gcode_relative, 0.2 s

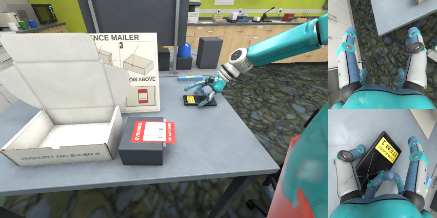R 413 -515 15, 43 44 -79, 72 -70 0, 92, tips 0 -53 123, 72 0 123, 0 53 123, 17 0 79. L 447 344 236, 64 -17 -75, -26 -97 0, 126, tips 0 73 123, 73 0 123, 0 -73 123, -73 0 123. Base. Head -42 38. Camera 140 -58 351, 58 -53 -62, -67 -74 0

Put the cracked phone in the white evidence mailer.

T1 G91 G1 X0.2 Y-0.7 Z13.8 A0.0 B0.0 C0.0 S91.9
